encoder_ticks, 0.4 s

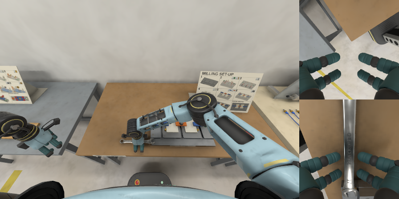R joints 75 -5 -120 83 78 -65 96, 331 58 0, 0 -8 -100, 100 -2 0, 28, tips 18 -22 109, 19 22 109, -19 22 109, -19 -22 109. L joints 82 115 -100 129 -99 75 -110, 273 450 161, 0 1 -100, -58 -82 -1, 29, tips 19 23 109, 19 -23 109, -19 -23 109, -19 23 109. Torso joints 821. Base. Head 0 50. Camera 130 3 667, 65 0 -76, 0 -100 0
2904,1993,681,2994,2931,1309,3146,28,18,-22,109,19,22,109,-19,22,109,-19,-22,109,2985,3354,911,3518,923,2898,798,29,19,23,109,19,-23,109,-19,-23,109,-19,23,109,821,0,0,2048,2047,2614

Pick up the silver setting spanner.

2904,1992,681,2994,2931,1309,3147,17,18,-17,109,19,17,109,-19,17,109,-19,-17,109,2985,3354,911,3518,923,2898,798,30,19,23,109,19,-23,109,-19,-23,109,-19,24,108,821,0,0,2048,2048,2614
